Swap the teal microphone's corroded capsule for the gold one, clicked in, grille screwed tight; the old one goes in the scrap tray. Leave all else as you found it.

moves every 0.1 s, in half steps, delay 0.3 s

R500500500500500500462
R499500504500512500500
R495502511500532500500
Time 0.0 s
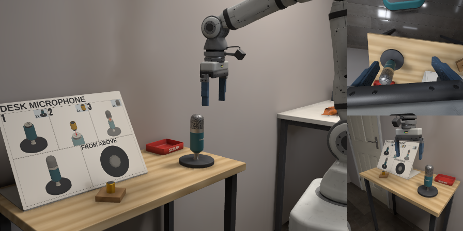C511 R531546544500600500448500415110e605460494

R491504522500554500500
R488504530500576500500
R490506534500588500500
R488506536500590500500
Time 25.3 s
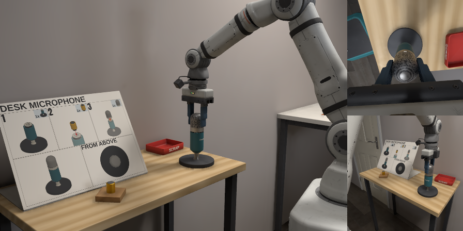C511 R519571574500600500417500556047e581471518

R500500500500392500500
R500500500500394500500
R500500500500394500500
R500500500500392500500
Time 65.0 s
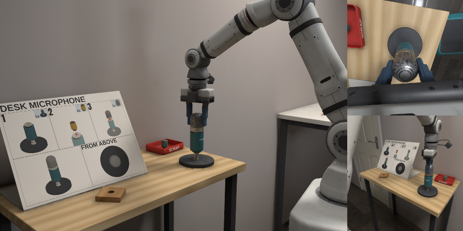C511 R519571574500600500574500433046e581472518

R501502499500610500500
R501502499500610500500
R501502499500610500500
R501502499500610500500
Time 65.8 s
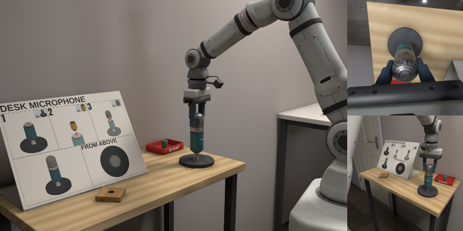C511 R519571575500600500436500423046e581472518

R501502499500610500500
R501502499500610500500
R501502499500610500500
R501502499500610500500
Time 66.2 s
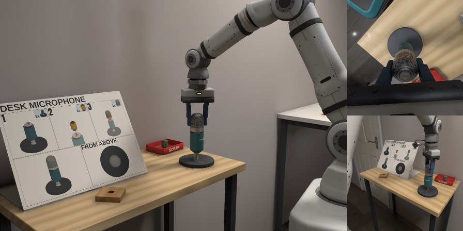C511 R519571575500600500400500494046e581472518

R500502497500610500500
R500502497500608500500
R500502497500604500500
R500502497500586500500
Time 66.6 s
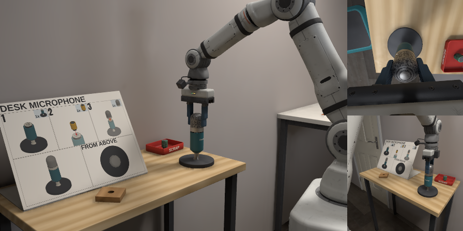C511 R519571575500600500435500576046e581472518

R500502500500564500500
R500502500500536500500
hold
hold
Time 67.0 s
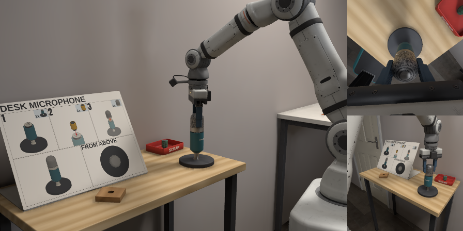C511 R519571574500600500498500600046e581472518

R500502500500500500510
hold
hold
hold
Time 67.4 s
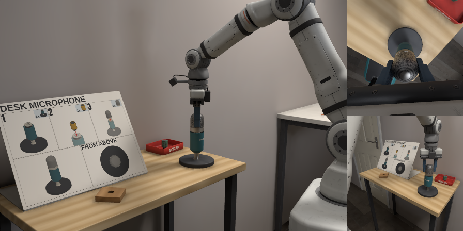C511 R519571574500600500508500600046e581472518

R501500499500494500500
R501500499500456500500
R500498500500416500500
R500498500500398500500
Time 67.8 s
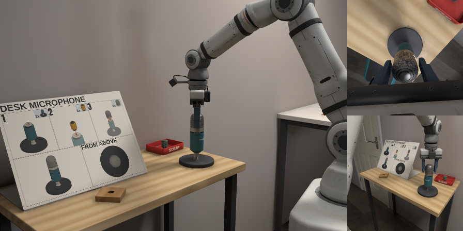C511 R519571574500600500508500600056e581472518

R500500500500394500500
R500500500500394500500
R500500500499394499500
R500498500499394499500
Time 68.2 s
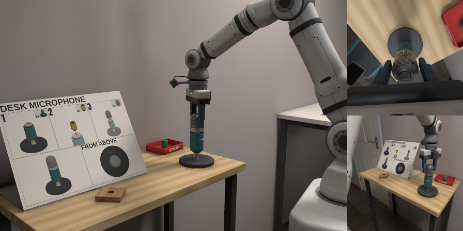C511 R519571574500600500449500586056e581472518

R500500500500394500500
R500500500500394500500
R501500499500394500500
R500500500500394500500
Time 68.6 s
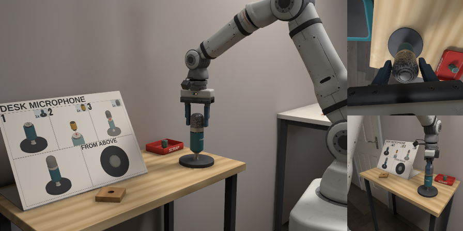C511 R519571574500600500403500523056e581472518

R500498500500394500500
R500498500500394500500
R500500500499394499500
R501500499499394499500
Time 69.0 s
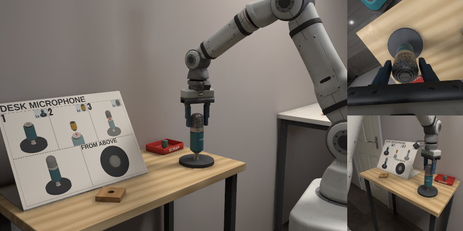C511 R519571574500600500411500455056e581472518

R500500500500394500500
R500498500500394500500
R500498500500394500500
R500500500500394500500
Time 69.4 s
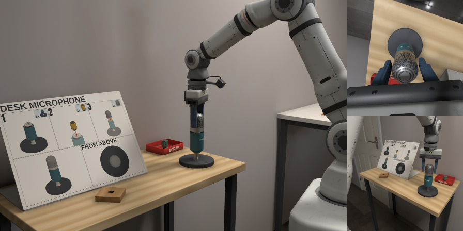C511 R519571574500600500480500402056e581472518

R500500500500394500500
R500500500500394500500
R500500500500398500500
R500500500500416500500
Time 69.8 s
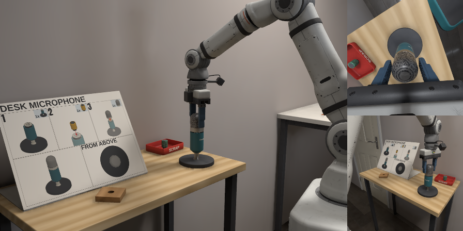C511 R519571574500600500548500412056e581472518

R500498500500440500500
R500498500500468500500
hold
hold
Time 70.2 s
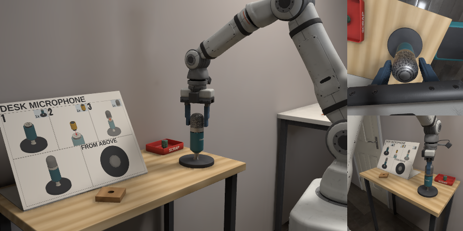C511 R519571574500600500596500472056e581472518

R500500500500500500460
R501500499500500500460
R501500499500500500460
R500500500
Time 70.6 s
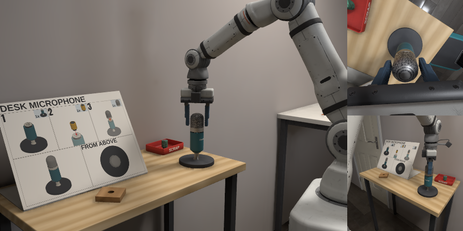C511 R519571574500600500598500481056e581472518

R501500501500500500460
R501500501500500500490
R501500501500508500490
R501500501500546500490
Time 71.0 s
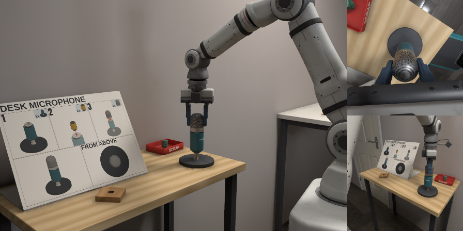C511 R519571574500600500598500481047e581472518

R501500501500584500500
R501500501500602500500
R501500501500606500500
R503500500500608500500
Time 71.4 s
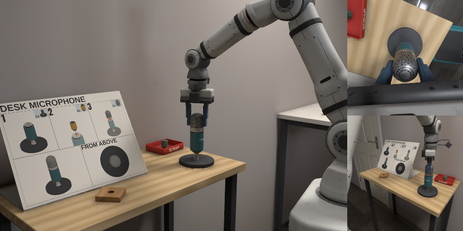C511 R519571574500600500587500451047e581472518

R503502500500608500500
R503502500500608500500
R503502500500608500500
R503502500500608500500
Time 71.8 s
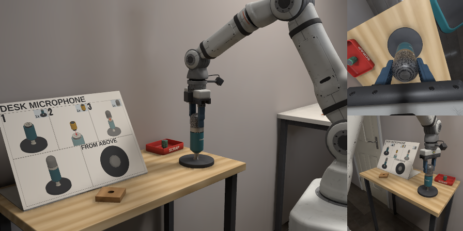C511 R519571574500600500526500403047e581472518

R504502498500606500500
R503502497500606500500
R503502497500608500500
R503502497500608500500
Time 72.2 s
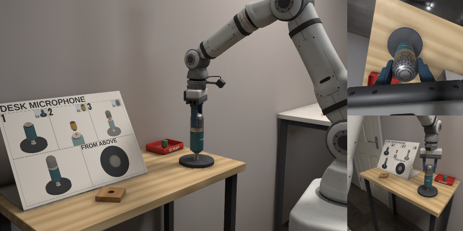C511 R519571575500600500449500414047e581472518

R503502497501608499500
R503502497501608499500
R501502496500606500500
R501502496500606500500
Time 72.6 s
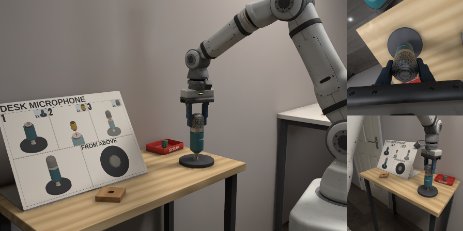C511 R519571575500600500403500478047e581472518

R501502496500608500500
R500502497500608500500
R500502497500606500500
R500502497500606500500
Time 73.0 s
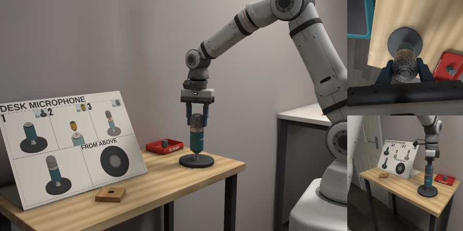C511 R519571575500600500411500545047e581472518

R500502497499604499500
R499502499499586499500
R499502499500560500500
R499502499500532500500
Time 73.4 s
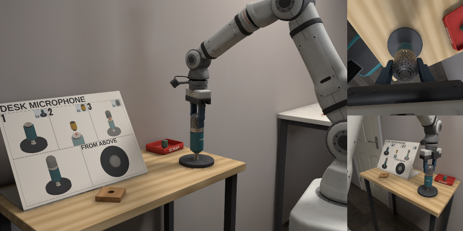C511 R520571575500600500480500598047e581472518

hold
hold
R499502499500500500510
R499502499500500500509
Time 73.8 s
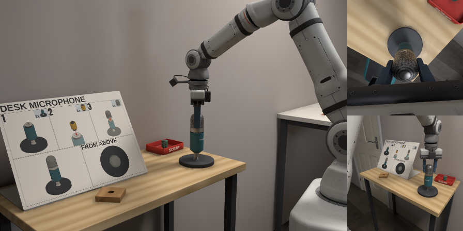C511 R520571574500600500509500600047e581472518

hold
hold
R500500500500492500500
R500500500500454500500
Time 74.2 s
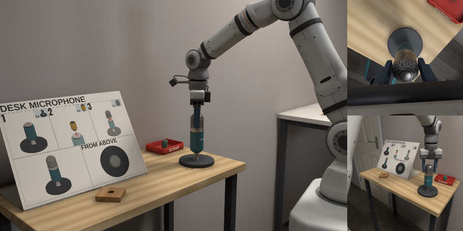C511 R519572574500600500509500600056e581472518

R500498500500416500500
R501498499500398500500
R500498500500394500500
R500500500500394500500
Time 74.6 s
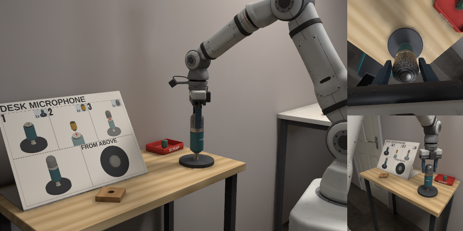C511 R519572574500600500476500597056e581472518

R500500500499394499500
R501500501499394499500
R500500500500394500500
R500500500500394500500
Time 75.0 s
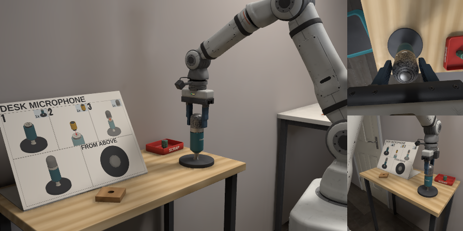C511 R519572574500600500414500551056e581472518

R501498499500394500500
R500500500500394500500
R500500500500394500500
R500500500500394500500
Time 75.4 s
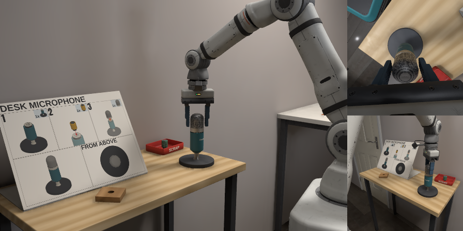C511 R519572574500600500404500473056e581472518

R500498500500394500500
R500498500500394500500
R500500500499394499500
R500500500499394499500
